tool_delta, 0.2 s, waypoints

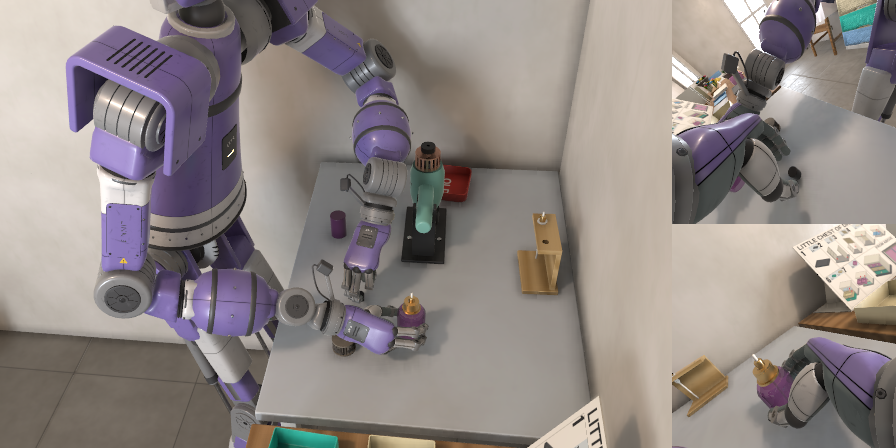R 83 1031 930, 70 47 53, 60 0 -80, 45, tips 15 17 124, 24 76 125, 6 77 125, -10 43 56. L -6 1036 1036, 0 100 0, 39 0 92, 38, tips 15 -20 124, 23 -73 125, 6 -74 125, -10 -40 66. Base. Camera 1075, -3 65 76, 100 5 0

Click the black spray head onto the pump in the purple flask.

R500500501501500500485t502530492i499485497m500486496r500499500 L500500510501499502488t500492500i500508500m500508500r500500500 B499500500
